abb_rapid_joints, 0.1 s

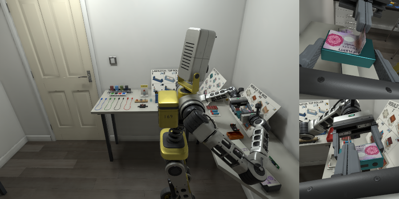R joints 52 34 -61 107 114 -35 123, 412 75 283, 2 99 -14, 99 0 12, 0. L joints 26 37 -14 102 -71 78 -63, 431 115 249, 2 -96 -29, -100 0 -9, 89. Torso joints 470. Base. Camera -112 -899 868, -6 89 -45, 100 4 -4
T_ROB_R: MoveAbsJ [52.5,33.5,-60.9,107.0,113.8,-34.5,122.6], vmax, fine, tool0;
T_ROB_R: g_MoveTo 0.0;
T_ROB_L: MoveAbsJ [26.1,36.6,-14.2,102.4,-71.1,78.5,-63.2], vmax, fine, tool0;
T_ROB_L: g_MoveTo 89.5;
Set_torso [470.2];
Set_base [0.0,0.0,0.0];

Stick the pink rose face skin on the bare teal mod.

T_ROB_R: MoveAbsJ [52.3,33.5,-60.9,107.0,113.8,-34.5,122.2], vmax, fine, tool0;
T_ROB_R: g_MoveTo 0.1;
T_ROB_L: MoveAbsJ [26.0,36.6,-14.2,102.5,-71.1,78.4,-63.2], vmax, fine, tool0;
T_ROB_L: g_MoveTo 79.5;
